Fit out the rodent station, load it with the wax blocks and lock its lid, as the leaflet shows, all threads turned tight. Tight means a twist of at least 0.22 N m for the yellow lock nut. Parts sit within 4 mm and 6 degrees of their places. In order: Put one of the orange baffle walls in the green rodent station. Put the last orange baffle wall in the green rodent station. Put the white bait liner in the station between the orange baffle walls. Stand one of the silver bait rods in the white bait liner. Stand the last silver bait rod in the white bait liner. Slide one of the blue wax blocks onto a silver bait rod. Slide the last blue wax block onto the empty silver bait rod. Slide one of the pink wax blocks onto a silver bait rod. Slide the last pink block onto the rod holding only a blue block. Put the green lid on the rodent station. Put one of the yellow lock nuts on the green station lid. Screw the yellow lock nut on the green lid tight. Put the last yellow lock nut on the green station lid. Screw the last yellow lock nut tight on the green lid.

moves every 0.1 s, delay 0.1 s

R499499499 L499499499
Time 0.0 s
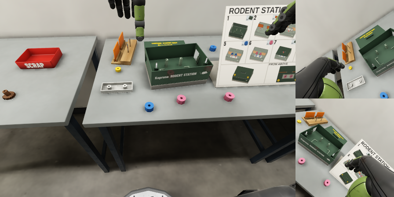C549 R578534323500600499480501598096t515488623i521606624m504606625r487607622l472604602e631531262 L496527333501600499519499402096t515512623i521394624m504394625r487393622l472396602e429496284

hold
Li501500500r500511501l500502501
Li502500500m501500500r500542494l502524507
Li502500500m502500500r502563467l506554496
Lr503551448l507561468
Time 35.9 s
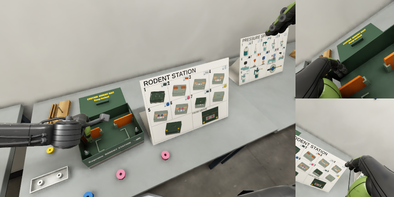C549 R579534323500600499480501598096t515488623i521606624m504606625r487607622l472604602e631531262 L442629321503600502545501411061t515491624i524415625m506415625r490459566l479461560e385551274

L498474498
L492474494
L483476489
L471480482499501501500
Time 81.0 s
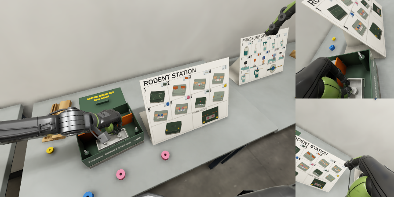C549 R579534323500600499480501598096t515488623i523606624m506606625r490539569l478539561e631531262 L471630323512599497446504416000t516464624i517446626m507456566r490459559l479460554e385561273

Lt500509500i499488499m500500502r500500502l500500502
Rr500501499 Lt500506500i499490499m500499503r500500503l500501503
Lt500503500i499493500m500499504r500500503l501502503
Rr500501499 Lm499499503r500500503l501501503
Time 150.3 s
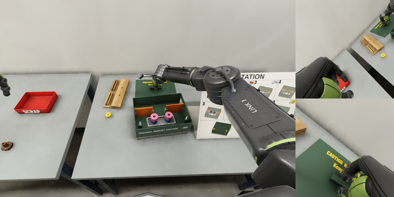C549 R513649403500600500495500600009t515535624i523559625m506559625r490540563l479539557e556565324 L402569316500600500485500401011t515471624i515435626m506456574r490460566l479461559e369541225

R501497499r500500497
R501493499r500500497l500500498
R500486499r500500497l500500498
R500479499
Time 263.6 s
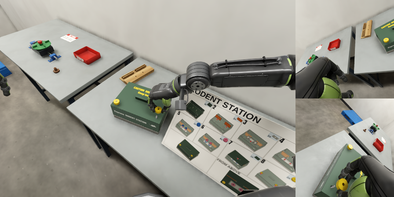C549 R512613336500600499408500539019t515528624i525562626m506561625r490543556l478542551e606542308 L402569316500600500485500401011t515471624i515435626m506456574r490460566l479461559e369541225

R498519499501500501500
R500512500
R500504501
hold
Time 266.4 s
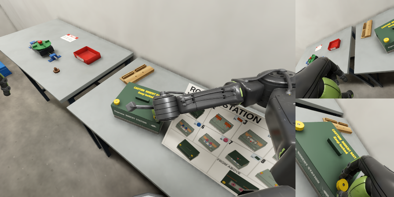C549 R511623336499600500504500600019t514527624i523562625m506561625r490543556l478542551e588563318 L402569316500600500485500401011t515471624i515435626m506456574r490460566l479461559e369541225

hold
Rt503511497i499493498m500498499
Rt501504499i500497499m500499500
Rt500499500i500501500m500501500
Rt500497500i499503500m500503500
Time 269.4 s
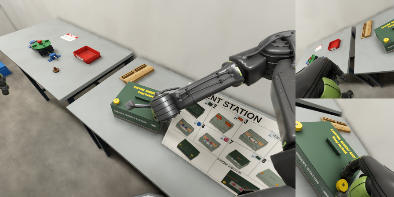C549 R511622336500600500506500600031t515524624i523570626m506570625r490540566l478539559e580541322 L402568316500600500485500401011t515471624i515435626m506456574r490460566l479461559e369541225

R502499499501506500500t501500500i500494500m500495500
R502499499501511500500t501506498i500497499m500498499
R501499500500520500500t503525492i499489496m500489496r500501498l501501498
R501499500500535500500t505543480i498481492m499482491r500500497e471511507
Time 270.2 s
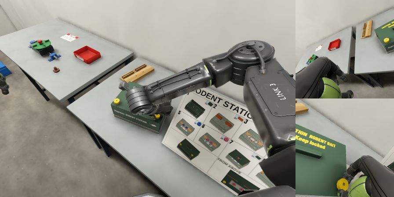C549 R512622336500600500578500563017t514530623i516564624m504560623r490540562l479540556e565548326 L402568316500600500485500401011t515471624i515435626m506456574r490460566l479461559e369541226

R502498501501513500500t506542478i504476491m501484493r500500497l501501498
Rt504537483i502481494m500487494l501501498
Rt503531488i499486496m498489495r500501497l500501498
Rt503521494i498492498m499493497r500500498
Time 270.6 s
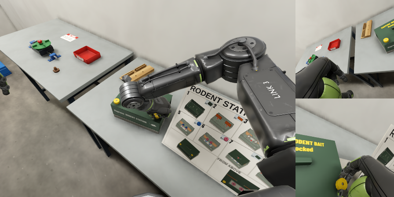C549 R512622335500600500589500546017t513529623i524562625m507560624r490540559l479541553e560546327 L402568316500600500485500401011t515471624i515435626m506456574r490460566l479461559e369541226

R501499502500499500500t502507498i500497499m500497499r500500501l500500501
R501498501500496500500t502500500i501501500m501501500
R500497501501488500500t502498500i501503500m501503500
R500496501501477500500t502497500i501505500m501505500
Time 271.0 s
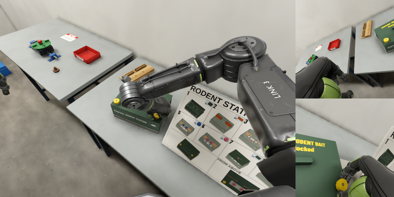C549 R512622335501600500587500549021t513527624i524563625m507562624r491540559l479541554e560546326 L402568316500600500485500401011t515471624i515435626m506456574r490460566l479461559e369541226

R501497500500465500500t502493500i500509500m500509500r500500502l500499502
R501498500500456500500i499506500m499509500r500500504l500499504e525483497
R502499499500452500500t501497500m499505501r500500504l500499504
R501499499500452500500t500501500r500500504l501499503e534484492
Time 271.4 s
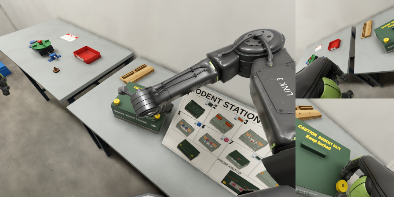C549 R512622336500600500549500587036t515520624i524571625m507572625r491540562l479540557e566542325 L402569316500600500485500401011t515471624i515435626m506456574r490460566l479461559e369541225

R501500499500452500500l500500502
R501499499500452500500
R501498499500451500500l500500501e546498482
R501500499500451500500e545506480
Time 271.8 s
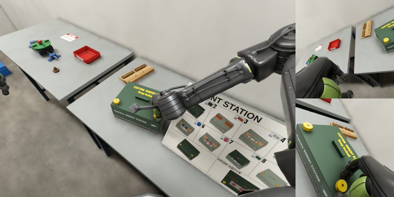C549 R511621335500600500480500598035t515522624i524571625m507572625r491540565l478539559e582536321 L402568316500600500485500401011t515471624i515435626m506456574r490460566l479461559e369541225

R501501499500452500500
R501502500500455500500
R500500500500472501500r499500501
R500499501500490501500
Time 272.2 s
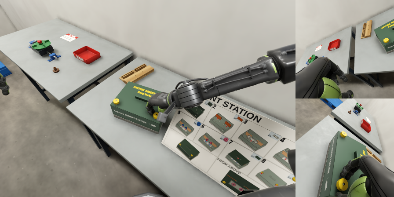C549 R511622335500600500423500564035t515522624i524571625m507572625r491540565l479539560e596534314 L402568316500600500485500401011t515471624i515435626m506456574r490460566l479461559e368541225

hold
hold
R501499498500501500500t500504500i500496500m500495500
R501500498500502500500e502508500
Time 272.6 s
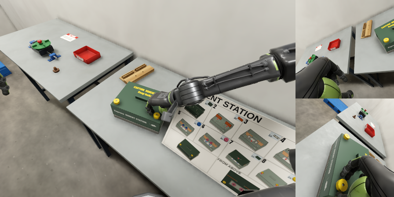C549 R511622335499600500421500561034t515522624i524571625m507572625r490540566l479539560e596533313 L402568316500600500485500401011t515471624i515435626m506456574r490460566l479461559e369541225

R501500498500504500500t500504500i500496500m500495500e506512499
R502500499500506500500t500504500i500496500m500495500e505512499
R502499499500512500500i500496500m500495500
R501499500500519500500t500501500i500496500
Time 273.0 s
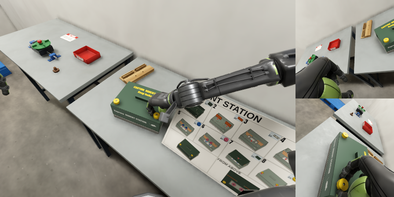C549 R511622335500600500426500567024t515527624i524566625m507565626r490540566l479539560e598537313 L402568316500600500485500401011t515471624i515435626m506456574r490460566l479461559e369541225

R501500500500533500500t502521493i498491497m499490495r500500498l500500499
R501500499500544500500t505540481i497481493m499481490r500500497l501500497e475515516
R501499499501550501500t508547474i496478490m499479488
R501498500501551501500t508542477i497479491m499481490r500500497l501501497e457515520
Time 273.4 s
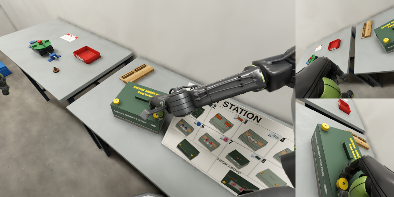C549 R511622335500600499469500595017t513530623i524563625m507562624r490540564l479539558e593543317 L402568316500600500485500401011t515471624i515435626m506456574r490460566l479461559e368541225

R501498501500552500500t509540479i497478491m501482491r500500497e454510518
R501498501500552500500t507537482i498479492m503486494l500500498e453507515
R499498501501552500500t507532486i496484494m497487494r500500497l500500498
R499498501500551500500t508525491i496489496m496490496l500500498e459510507
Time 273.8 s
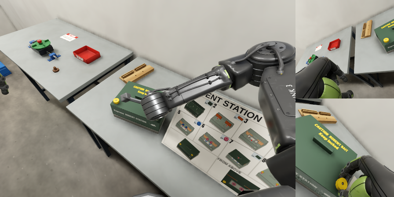C549 R512621335499600500543500590016t511530623i525562624m508561624r490540561l479540555e575547324 L401567316500600500485500401011t515471624i515435626m506456574r490460566l479461559e369540226

R500498501500551500500t509518495i497493498m499494498r500501497l500501498e461490506
R501498501500548500500t508513497i499495499m500496499r500501497l500501498e463477504 Le500500501
R501498501501531500500t507510498i499496499m501498500l500501498e476481501
R501498502501512500500t506509498m500499500r500501498l500501498 Le500499500
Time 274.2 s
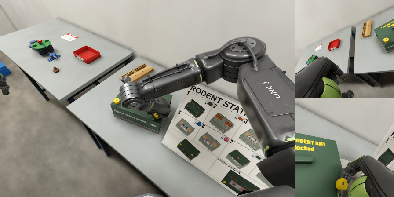C549 R512622335500600500591500542018t513529624i524564625m506561625r490541557l478541552e560546326 L402568316500600500485500401011t515471624i515435626m506456574r490460566l479461559e369541226

R501498502e497497500
Rt506515496i499493498m500496498r500502499e498500500
Rt505519494i499491497m500493497 Le500500498
Rt506522493i499490497m500493497
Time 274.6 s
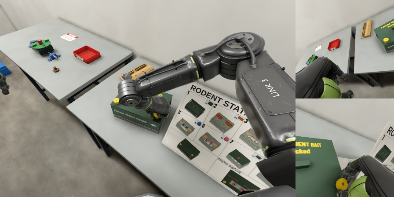C549 R512621335501600500593499538019t514528624i523563625m506561625r490542556l478542551e557543326 L402567316500600500485500401011t515471624i515435626m506456574r490460566l479461559e369541226

Rt506523492
Rt504517495i499492498m500494498
Rt502506499i499497499m500498499
R501499502500497501500t500498500i500501500m500501500
R501498502500488500500t500497500i500503500m500503500
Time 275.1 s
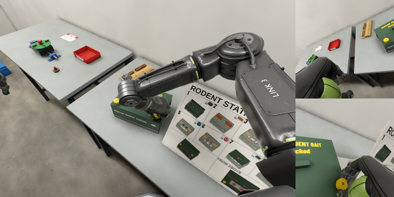C549 R512622335501600500593499538019t514529624i523564625m506561625r490543556l478542551e557544327 L402568316500600500485500401011t515471624i515435626m506456574r490460566l479461559e369541226

R500496501500477500500t501495500i500505500m500505500
R500497501500465500500t501494500i500506500m500510500r500498504l501499504
R501498500500457500500t501496500i500505500m500510500r500499504l500499503
R502499499500453500500m500505500r500498507l501498506e528484496
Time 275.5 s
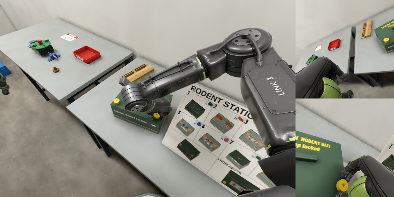C549 R511621336500600500576500565030t514523624i523569625m506568625r490542557l478541552e561541326 L402568316500600500485500401011t515471624i515435626m506456574r490460566l479461559e369541225

R502499499500452500500t501500500l500499503
R501499499500452500500m500498500r500500504l500500503e535485491
R501500499500451500500r500500502l500500502e543495487
R501499499500451500500r500500502e548502484
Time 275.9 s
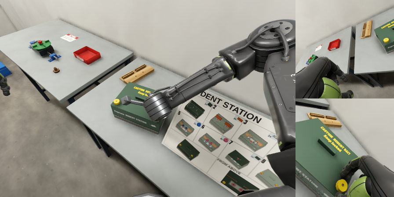C549 R511622336500600500516500599035t515521624i523571625m506572625r490540563l478540557e574535323 L402569316500600500485500401011t515471624i515435626m506456574r490460566l479461559e369541225

R501499498500452500500e551512481
R501501499500452500500r500500501l501500501e545513480
R502503500500455500500r500500501
R501500501501472501500
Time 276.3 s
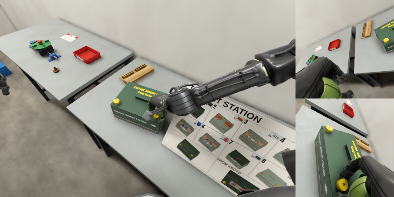C549 R511621335500600499446501584035t515521624i523571625m506571625r490540565l478539559e594538316 L402568316500600500485500401011t515471624i515435626m506456574r490460566l479461559e369541225

hold
hold
hold
R501500499t500506500i500496500m500496500
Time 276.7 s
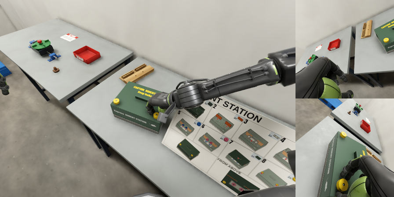C549 R511622335499600500427499568035t515521624i523571625m506571625r490540566l479539559e597536313 L402568316500600500485500401011t515471624i515435626m506456574r490460566l479461559e369541225

R500500499500502500500t500510500e500506501
R500500499500504500500t500504500i500496500m500496500e500509501
R501500499500506500500t500499500i500496500m500496500e502511500
R501499500500511500500i500496500m500496500
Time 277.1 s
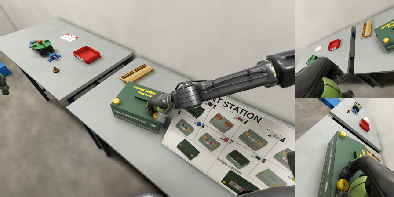C549 R511622335499600500429499571026t515526625i523568625m506568625r490540566l479539559e597538314 L402568316500600500485500401011t515471624i515435626m506456574r490460566l479461559e369541225

R501499499499519500500t500501500i500498500m500499500
R501499499500531500500t501516496i499495498m500495498r500500499l500500499
R502500500500541500500t504538485i498484494m499484493r500500497l500500498e475514515
R501499500501545501500t508552469i496474488m499476487l500500497
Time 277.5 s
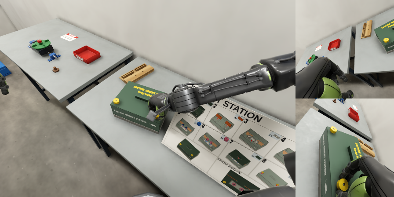C549 R511621335500600500452500588022t515527624i523564625m506564625r490540566l479539559e595543316 L402568316500600500485500401011t515471624i515435626m506456574r490460566l479461559e369541225

R501498501501546500500t509550469i496474488r500500497e459511518
R500498501500547500500t510547472i493476489r500500497l501501498e456506517
R501498502501547500500t510541478i489485494m500481491r500500497l501501498
R501498502501547500500t509535484i491488495m500484493r500500497l501501498e462512509
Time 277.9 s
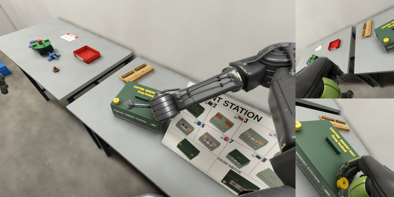C549 R511621335499600499517501599013t512532623i530558623m505562624r490540562l479540556e579547323 L402567316500600500485500401011t515471624i515435626m506456574r490460566l479461559e369540226

R502498502500547500500t508528489i493489496m501488495r500500497l500500498e464505507
R503499501500547500500t505520493i496491497m502492497l500500498e465491506
R502499501500544500500t503512497i497494499m503496499r500501497l500500498e466484504
R502498501500528500500t502509498i498496499m502498499l500500498
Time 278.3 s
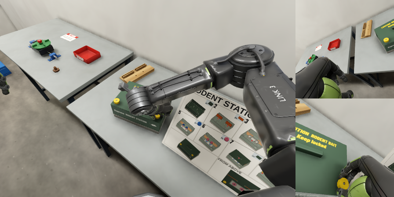C549 R511621335499600500575500566016t516530624i525562625m504562624r491540559l479540553e565549326 L402568316500600500485500401011t515471624i515435626m506456574r490460566l479461559e369540226

R502499501500511500500t501507498i498497499m502499499l500501498e492494501
R502499500t502506499i498498499r499502499l500501499
Rt502508498i498497499r499501500l500500501
Ri499496499m500497499l500500501
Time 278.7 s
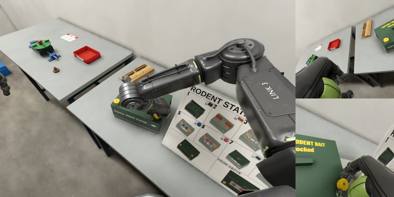C549 R512622335500600500589500545020t516528624i524564625m506563625r490542556l479541551e559547326 L402568316500600500485500401011t515471624i515435626m506456574r490460566l479461559e369541225

R501499500500499500500t500503500i500498500m500499500r500499500
R501499500500496500500t499499500i501500500m500501500r501499500l500500499
R501497500500488500500t500497500i500502500m500504500
R501496500500478500500t500495500i500505500m500505500
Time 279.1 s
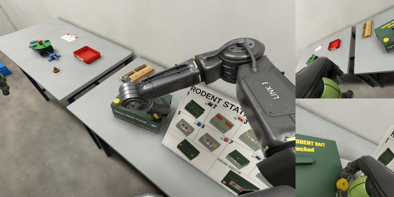C549 R512622335500600500588500547022t516527625i524565626m506564625r490541557l478541552e560547326 L402568316500600500485500401011t515471624i515435626m506456574r490460566l479461559e369541225

R501497500500465500500t500494499i500507500m500508500r500498502l500500501e514487498
R502499500500456500500t499496500i500505500m500505501r499499506l501498506
R502499499500452500500t499499500l500499504e528483494
R501499499500452500500r500500504l500499503
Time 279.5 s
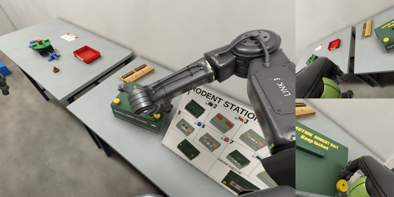C549 R512621336500600500557500582035t516521624i524571626m506572625r491540559l478540553e567541325 L402568316500600500485500401011t515471624i515435626m506456574r490460566l479461559e369541225

R501499499500452500500r500500502l500500502e537487489
R500499499500452500500r500500502
R500499498500451500500r500500502e545499483
R500500498500452500500r500500502l500500502e547508481
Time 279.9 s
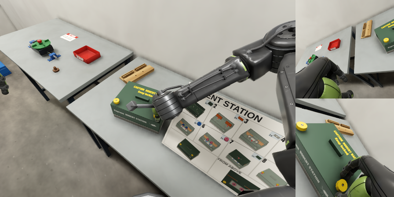C549 R511621335500600500489500599035t515522625i524571626m506572626r490540564l478539557e582535321 L402567316500600500485500401011t515471624i515435626m506456574r490460566l479461559e369541225

R501502499500452500500
R501502500500455501500
R500500501500472501500l501500501
R500499501500490501500
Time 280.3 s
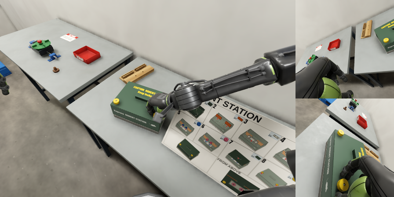C549 R511622335500600500427500569035t515522625i524571626m506572626r490540565l478539559e596535314 L402568316500600500485500401011t515471624i515435626m506456574r490460566l479461559e368541225

hold
hold
hold
hold
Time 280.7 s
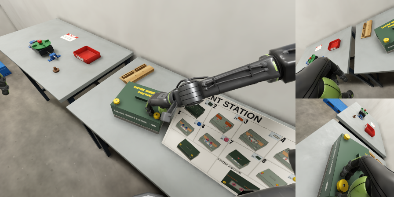C549 R511622335499600499421500562035t515522625i524571626m506572626r490540566l479539559e596534314 L402568316500600500485500401011t515471624i515435626m506456574r490460566l479461559e369541225

hold
R501500498
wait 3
R502499501500501500500t500506500i500494500m500494500
R503499502500502500500
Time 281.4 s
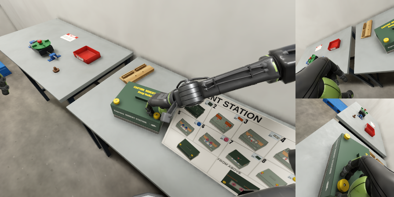C549 R511622335499600499422500562035t515522625i524571626m506572626r490540566l479539559e597534314 L402568316500600500485500401011t515471624i515435626m506456574r490460566l479461559e369541225

R502499501500503500500t500506500i500494500m500494500e504508499
R501499500501505500500t500502499i500499499m500499499e506512499
R501499499501512500500t501515496i499494498m500494497r500501499l500500499
R501499499500520500500t503530489i498487496m499488494r500500497l500500497
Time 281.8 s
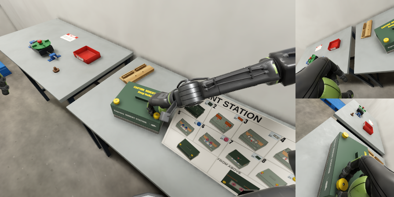C549 R511622335499600500425500566024t515526625i524565625m506565625r490540566l479539559e598537313 L402568316500600500485500401011t515471624i515435626m506456574r490460566l479461559e369541225

R500499500500533500500t506544478i497479492m499481491
R500499500500544500500t508550469i496474488m499477487r500500497e475514516
R501499500501550501500t508547472i496476489m499479489r500500497l501501498
R501498501501552500500t509544476i495477490m500481491l501501498e458514520
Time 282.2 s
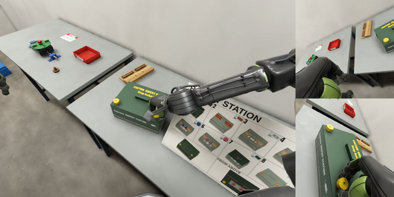C549 R511622335500600499461501592016t513531623i525563625m505561623r490540563l479539556e593543317 L402568316500600500485500401011t515471624i515435626m506456574r490460566l479461559e368541226

R501498502500552500500t509538481i494481493m501485494r500500497l501501498e453510518
R501498502500552500500t509532486i494484494m501488495l500500498e452509514
R501498501501552500500t508526490i498487496m502493497r500501497l500500498
R501499501501552500500t506518494i498490497m502496499l500500498e459509507
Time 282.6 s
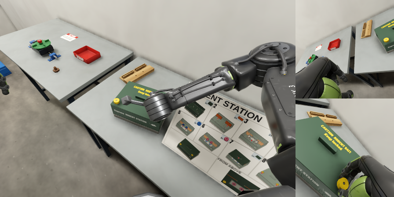C549 R512622335499600499535501594016t513530624i524564625m504560623r490540559l479541554e575548324 L402568316500600500485500401011t515471624i515435626m506456574r490460566l479461559e369541226

R501499501500551500500t505513497i498493498m501499500l500501498e460490506
R501498501500548500500t505510498i498494499m501500501r499501498e463476504 Le500502500
R501498501500531500500t505510498i498495499
R501498501500512500500t505512497i498493498m501498500r499501499l500501499e489491500
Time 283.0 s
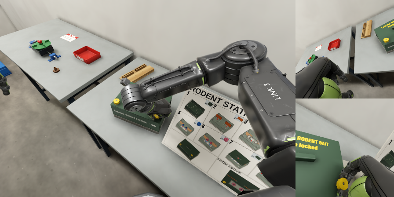C549 R512622335500600500588500547019t513529624i525564625m505562624r490541557l479541551e560547326 L402568316500600500485500401011t515471624i515435626m506456574r490460566l479461559e369541226

Rm501496498r500502499
Rt504512497i498492497
Rt503510497i498494498r500501500
R502499501t501504499i499498499m500499500r500499500
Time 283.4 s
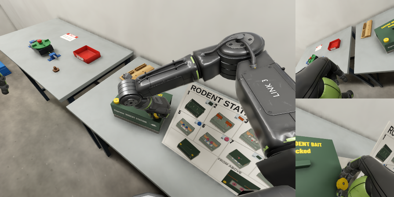C549 R512621335500600500593500537019t515529624i524563625m506562625r490543555l478542551e557544326 L402567316500600500485500401011t515471624i515435626m506456574r490460566l479461559e369541226

R502499501500497500500t500499500i500501500m500502500
R502497501500488500500t500497500i500504500m500504500
R501496500500477500500t500496500i500505500m500506500
R501497500501466500500t500494499i500507500m500508500r500499502l500499501
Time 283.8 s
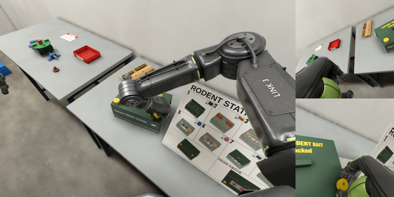C549 R512621335500600500590500544023t515526625i524565625m506565625r490542556l478542551e558543326 L402567316500600500485500401011t515471624i515435626m506456574r490460566l479461559e369541226

R501498500501457500500t500496500m500505501r500499506l501498505e518485497
R501499499500453500500r500499505l501497505
R501499499500452499500i499501500l501498505e530484494
R501499499500452499500t501501500r500500505l500500503
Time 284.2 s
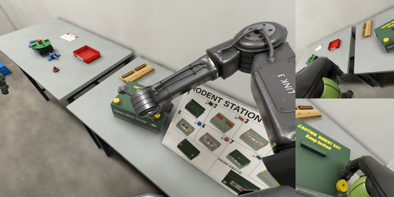C549 R512621336500600500550500587035t514521624i524572625m506572626r490541560l479540555e567537325 L402567316500600500485500401011t515471624i515435626m506456574r490460566l479461559e369541225

R501499499500452500500l500500503
R501500499500451500500r500500504e554508484
R501500500500451500500e554513481
R502501500500452500500l500500501e545510480
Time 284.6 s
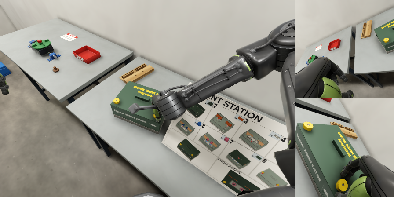C549 R511621335500600500480500598035t515522624i523572625m506571626r490540565l479539558e584535320 L402568316500600500485500401011t515471624i515435626m506456574r490460566l479461559e369541225

R501501501500456500500
R501501501500472501500
hold
hold
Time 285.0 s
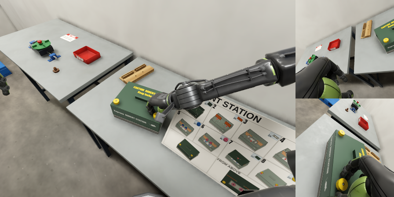C549 R511622335500600500428500570035t515522624i523572625m506571626r490540566l478539559e596536314 L402568316500600500485500401011t515471624i515435626m506456574r490460566l479461559e368541225

hold
R501500499500501500500t500505500i500495500m500494499
R501500498500502500500i500490500e501507500
R501500498500503500500i500496500m500495500e504510499
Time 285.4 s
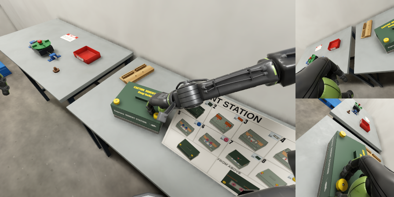C549 R511622335499600500428500569032t515523624i523571625m506570626r490540566l478539559e597536314 L402568316500600500485500401011t515471624i515435626m506456574r490460566l479461559e369541225

R501499499500506500500t500499500i500496500m500496500e502510500
R501499500500512500500t500506498i500499499m500498499
R500499499500519500500t503529490i498487496m500488495r500500498l501500498
R501500499500530500500t506548475i497477490m499480489r500500497
